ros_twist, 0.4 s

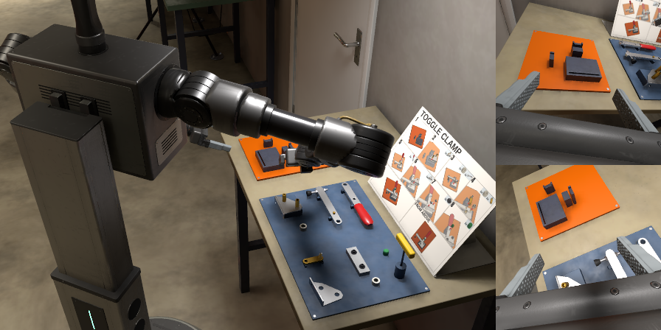R 412 -390 1013, 62 32 -72, 46 -89 0, 110. L 495 -98 968, 43 -81 -40, -88 -48 2, 110. Camera -900 -823 2086, 71 33 -62, 41 -91 -2

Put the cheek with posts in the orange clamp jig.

right_twist: {linear: {x: 0.000, y: 0.000, z: 0.000}, angular: {x: 0.00, y: 0.00, z: 0.00}}
right_gripper: {position: 0.110}
left_twist: {linear: {x: -0.011, y: -0.018, z: -0.004}, angular: {x: 0.03, y: -0.01, z: -0.03}}
left_gripper: {position: 0.110}
